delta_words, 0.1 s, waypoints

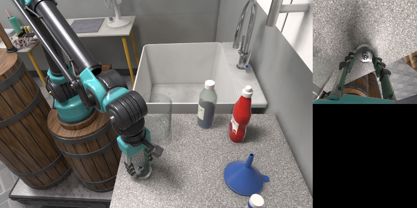R -97 613 374, 0 100 1, -75 0 -67, 50. Camera 961, -5 68 73, 100 7 0

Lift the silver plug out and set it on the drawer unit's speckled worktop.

R up 1 near 1
